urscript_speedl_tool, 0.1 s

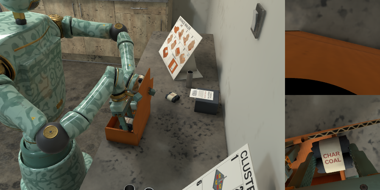R -71 633 701, 20 98 -5, -26 1 -97, 59. L -24 738 847, 19 98 -5, -25 0 -97, 72. Base. Camera 758, -1 58 81, 100 2 0

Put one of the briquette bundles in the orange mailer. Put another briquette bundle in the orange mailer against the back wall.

speedl(in_tool([0.000, 0.000, 0.000, 0.00, 0.00, 0.00]), a=5) # right
rq_move(144) # right
speedl(in_tool([0.005, 0.000, -0.025, 0.00, 0.00, 0.00]), a=5) # left
rq_move(89) # left
set_base([0.000, 0.000, 0.00])
